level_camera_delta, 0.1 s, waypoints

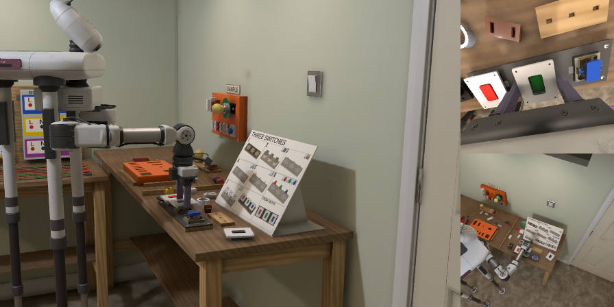R -151 441 1618, 0 100 0, 39 0 -92, 71. Base. Camera 1348, 0 17 99, 100 -1 0

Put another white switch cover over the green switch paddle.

R500502500502500500491 B500500500
